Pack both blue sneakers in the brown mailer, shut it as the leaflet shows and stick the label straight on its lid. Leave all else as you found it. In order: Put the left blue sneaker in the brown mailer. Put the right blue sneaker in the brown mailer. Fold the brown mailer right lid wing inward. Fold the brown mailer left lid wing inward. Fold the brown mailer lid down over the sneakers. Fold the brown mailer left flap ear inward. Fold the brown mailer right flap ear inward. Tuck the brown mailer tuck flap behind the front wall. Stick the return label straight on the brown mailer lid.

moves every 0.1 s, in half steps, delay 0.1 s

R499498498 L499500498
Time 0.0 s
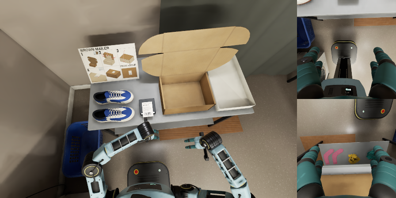C569 R568720264500600500400500493112t519434631i519566631m481566631r481434631e600683197 L492720275500600500600500507112t519566631i519434631m481434631r481566631e427680236

R499496498 L498496497
R498490497e498490501 L498490497e501492502
R498480497e500480500 L498480497e500482500
R498468497e501468502 L499470498e501470502
R499458498e501458502 L499458498e501460502
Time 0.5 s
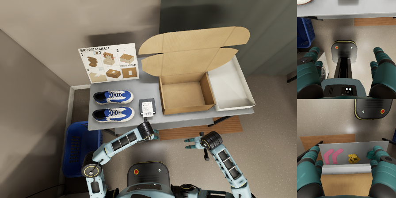C569 R568718264500600500400500493112t519434631i519566631m481566631r481434631e600681197 L491719275500600500600500507112t519566631i519434631m481434631r481566631e427678236

R499448498e500450503 L499448498e501452502
R499438498e498444501 L498438497e503446500
R498432497e496440501 L498434497e504444499
R498436497e496442501 L498438497e504444499
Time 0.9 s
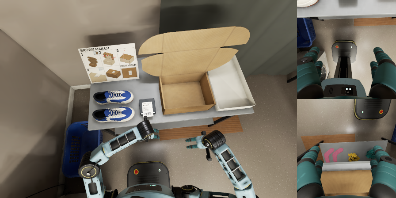C569 R568710264500600500400500493112t519434631i519566631m481566631r481434631e600673197 L491711275500600500600500507112t519566631i519434631m481434631r481566631e427671236

R498444497e498446501 L499442498e503446500
R499446498e500446503 L499446498e501448502
R499446498e501446502 L499446498e501446502
R499444498e498444501 L498444497e500446500
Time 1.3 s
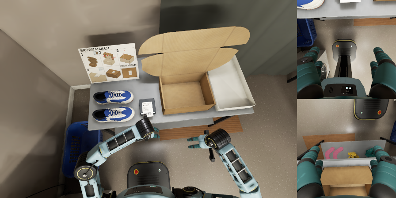C569 R568700264500600500400500493112t519434631i519566631m481566631r481434631e600664197 L492701275500600500600500507112t519566631i519434631m481434631r481566631e428661235

R498442497e498446501 L498442497e502446499
R498444497e498446501 L498444497e503448500
R498448497e501448502 L499448498e501448502
R499446498e501446502 L499448498e501448502
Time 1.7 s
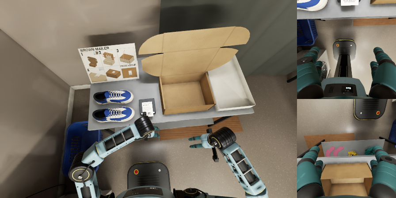C569 R568691264500600500400500493112t519434631i519566631m481566631r481434631e600655197 L491691275500600500600500507112t519566631i519434631m481434631r481566631e428652235

R499444498e500446503 L499444498e501446502
R498444497e498446501 L498446497e500446500
R498444497e498446501 L498444497e500448500
R498446497e498448501 L498448497e500448500
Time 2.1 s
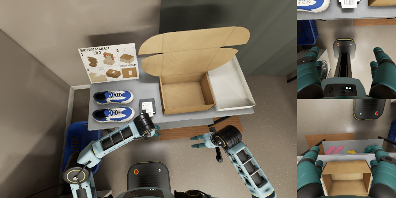C569 R568682264500600500400500493112t519434631i519566631m481566631r481434631e600645197 L492682275500600500600500507112t519566631i519434631m481434631r481566631e428643235

R498446497e498448501 L498446497e501450502
R499450498e501448502 L498450497e501450502
R499446498e500446503 L499446498e501448502
R498446497e501446502 L499446498e501446502
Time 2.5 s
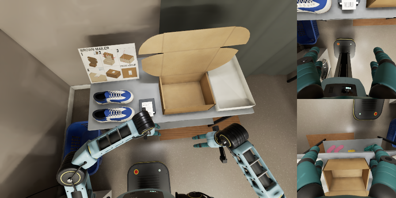C569 R568673264500600500400500493112t519434631i519566631m481566631r481434631e600637197 L492674275500600500600500507112t519566631i519434631m481434631r481566631e428634235

R498442497e498444501 L498442497e501446502
R498444497e498446501 L498444497e500446500
R498446497e498446501 L498446497e500448500
R498448497e500448503 L498448497e501448502
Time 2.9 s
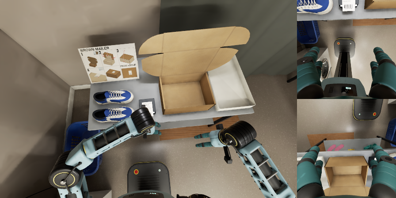C569 R568663264500600500400500493112t519434631i519566631m481566631r481434631e600627197 L492664275500600500600500507112t519566631i519434631m481434631r481566631e428625235

R498448497e501448502 L498450497e501448502
R499454498e502450503 L498454497e500450503
R498462497e504456502 L498462497e497454502
R498474497e504468502 L496474498e498468504
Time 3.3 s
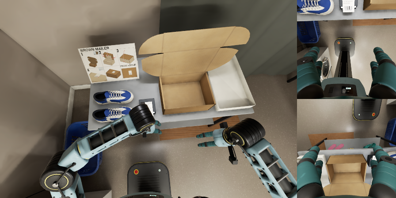C569 R568655264500600500400500493112t519434631i519566631m481566631r481434631e600619197 L492656275500600500600500507112t519566631i519434631m481434631r481566631e427616235

R498484497
hold
L499496498
hold
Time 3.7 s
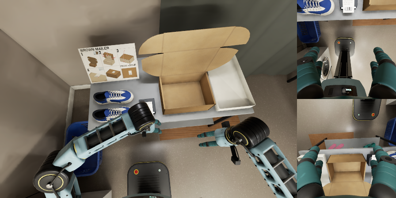C569 R568652264500600500400500493112t519434631i519566631m481566631r481434631e601615197 L491653275500600500600500507112t519566631i519434631m481434631r481566631e427612236

hold
hold
L456516502500488500500
L414536506500476500500
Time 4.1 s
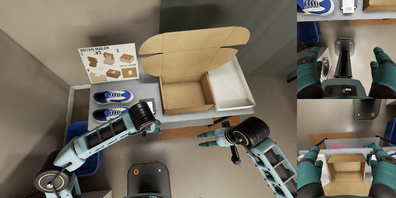C569 R568652264500600500400500493112t519434631i519566631m481566631r481434631e601615197 L492653275500600500600500507112t519566631i519434631m481434631r481566631e427612236

L382550511500466500500
L373552513500462500500e397514481
L373554513500462500500e402516475
L375554511500462500500e409520472
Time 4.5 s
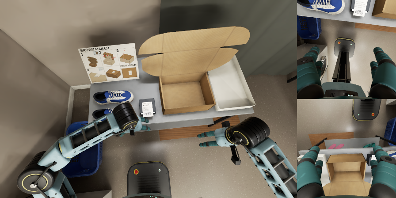C569 R568652264500600500400500493112t519434631i519566631m481566631r481434631e601615197 L475660277500600500597500523112t519566631i519434631m481434631r481566631e412613234

L376554510500462500500e413524469
L375554511500462500500
L373554513498462501500
L373554513498462501500
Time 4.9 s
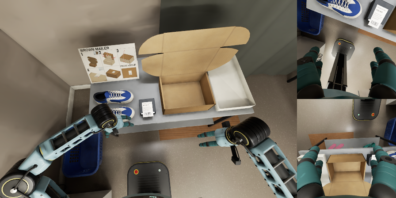C569 R568652264500600500400500493112t519434631i519566631m481566631r481434631e601615197 L455669280501600500589499545112t519566631i519434631m481434631r481566631e396617229

L373554513500462503500
L375556511500462503500e439536464
L375556511501462502500e446534463
L375554511501462502500e447546468
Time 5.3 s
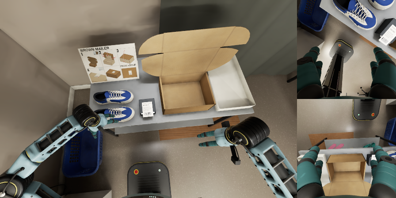C569 R568652264500600500400500493112t519434631i519566631m481566631r481434631e601615197 L433679282501600500577499563112t519566631i519434631m481434631r481566631e384624223

L375554511501462502500e449554471
L373554513500462503500e455556474
L373554513500462503500e462558477
L374554514500462503500
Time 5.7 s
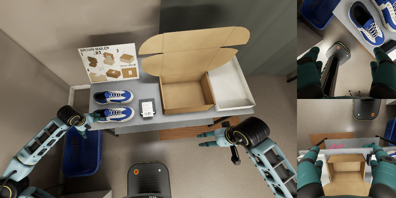C569 R568652264500600500400500493112t519434631i519566631m481566631r481434631e601615197 L412688285501600500561499579112t519566631i519434631m481434631r481566631e375632217

L374554514501462502500
L373554513501462502500
L373554513501462502500
L373554513500462503500
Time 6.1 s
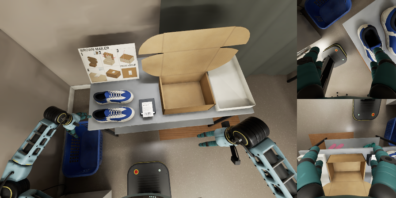C569 R568652264500600500400500493112t519434631i519566631m481566631r481434631e601615197 L391698287501600500542500591112t519566631i519434631m481434631r481566631e370641214

L374554514500462503500
L374554514502462503500
L374554514502462503500
L374554514502462503500
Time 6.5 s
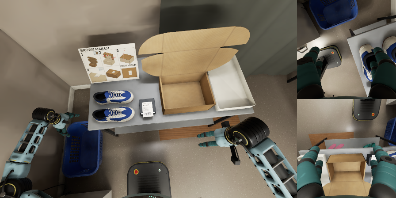C569 R568652264500600500400500493112t519434631i519566631m481566631r481434631e601615197 L370708290501600499521500598112t519566631i519434631m481434631r481566631e369645214

L374552514501462502500
L381550514502464503500
L416534510502476503500
L456516506
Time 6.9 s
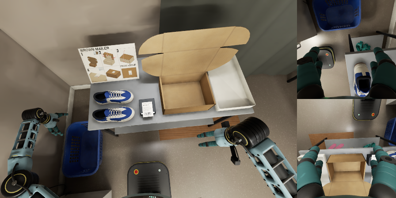C569 R568652264500600500400500493112t519434631i519566631m481566631r481434631e601615197 L349717292502600499499501600112t519566631i519434631m481434631r481566631e371650221

L485502504502496503500
hold
hold
hold
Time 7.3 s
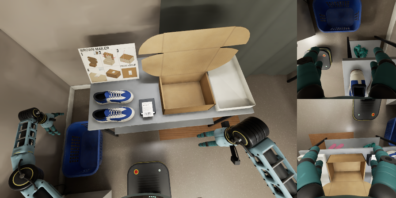C569 R568652264500600500400500493112t519434631i519566631m481566631r481434631e601615197 L343719293501600500493500600112t519566631i519434631m481434631r481566631e373653224

R502500499
R504504502504502505500
R509510505507506512500
R513520513513510523500e529536488
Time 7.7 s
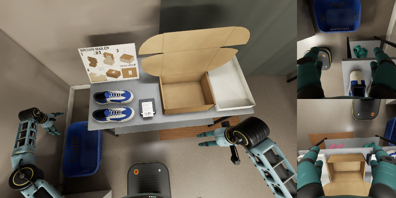C569 R568652264499600501400499494112t519434631i519566631m481566631r481434631e601615197 L343719294500600500493500600112t519566631i519434631m481434631r481566631e373653224

R513530520517512532500e539556482
R505542529523512543500e548578483 L503498498
R488550540528512552500
R459552552529508561500
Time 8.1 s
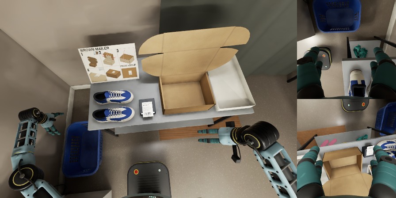C569 R569657268479597512402479499112t519434631i519566631m481566631r481434631e607624194 L343719294500600500493500600112t519566631i519434631m481434631r481566631e373652224

R421550561529502566500e543632532
R378542565527492570500e532642561
R340536561524478567500e511644595
R314536551520464555500e487630624
